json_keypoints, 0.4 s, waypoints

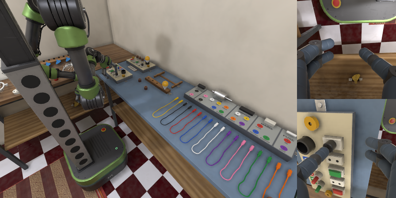R 342 76 869, 29 3 -96, -95 -8 -29, 59, tips 0 -38 146, 12 38 147, -12 38 147. L 104 219 620, 0 0 -100, -99 12 0, 40, tips 0 29 145, 12 -28 147, -12 -28 146. Base. Camera -31 -824 1413, 48 59 -65, 77 -64 0
{"right": {"points": [306.9, 72.4, 984.0, 379.4, 79.1, 880.8, 304.6, 72.7, 857.7], "thumb": [0.0, -37.6, 145.8], "index": [11.5, 38.1, 146.8], "middle": [-11.5, 37.9, 146.6]}, "left": {"points": [104.5, 219.6, 739.5, 74.4, 222.8, 619.6, 134.1, 215.6, 619.5], "thumb": [0.0, 29.2, 145.3], "index": [11.5, -27.7, 146.7], "middle": [-11.5, -28.4, 146.4]}, "base": [0.0, 0.0, 0.000]}

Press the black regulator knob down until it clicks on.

{"right": {"points": [319.1, 73.0, 989.2, 373.4, 78.2, 879.1, 322.5, 73.8, 866.4], "thumb": [0.0, -24.2, 146.1], "index": [11.5, 25.5, 146.8], "middle": [-11.5, 25.3, 146.6]}, "left": {"points": [104.4, 219.6, 739.2, 74.2, 222.9, 619.3, 134.0, 215.6, 619.2], "thumb": [0.0, 29.4, 145.1], "index": [11.5, -27.5, 146.8], "middle": [-11.5, -28.4, 146.3]}, "base": [0.1, 0.1, 0.000]}
